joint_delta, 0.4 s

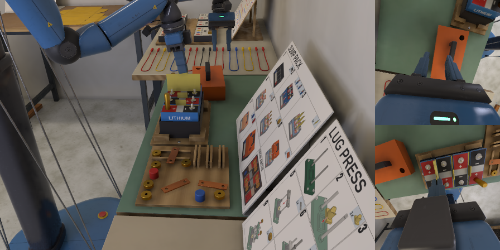R joints -31 15 97 -6 -105 35, 492 0 170, 16 -3 -99, -11 -99 1, 2. L joints 9 37 57 24 -98 81, 636 218 160, -2 -41 -91, -100 4 0, 40. Torso joints 843. Base. Camera 513 -1028 570, -1 86 -51, 100 -1 -4

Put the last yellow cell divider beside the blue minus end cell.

R500493475501532503498 B500500500
